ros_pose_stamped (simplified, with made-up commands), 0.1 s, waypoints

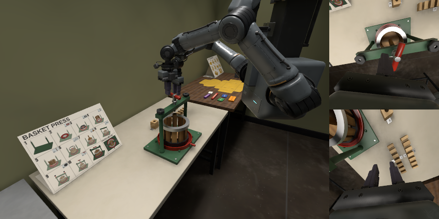R 472 -310 251, 1 1 -100, 65 -76 0, 32. L 518 -32 355, 1 0 -100, -79 -61 0, 0. Base. Camera 465 823 664, 8 -90 -44, -100 -8 -2
right_pose: {position: {x: 0.4715, y: -0.3098, z: 0.2513}, orientation: {x: -0.939, y: -0.345, z: -0.003, w: 0.002}}
right_gripper: {position: 0.0324}
left_pose: {position: {x: 0.5183, y: -0.0315, z: 0.3548}, orientation: {x: -0.899, y: 0.439, z: -0.004, w: 0.001}}
left_gripper: {position: 0.0000}
base: {forward: 0.0000, left: 0.0000, turn_left: 0.000}

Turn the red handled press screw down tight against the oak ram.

right_pose: {position: {x: 0.4716, y: -0.3093, z: 0.2514}, orientation: {x: -0.939, y: -0.345, z: -0.007, w: 0.003}}
left_pose: {position: {x: 0.5181, y: -0.0340, z: 0.3265}, orientation: {x: -0.900, y: 0.436, z: -0.010, w: 0.001}}
base: {forward: 0.0000, left: -0.0001, turn_left: 0.000}
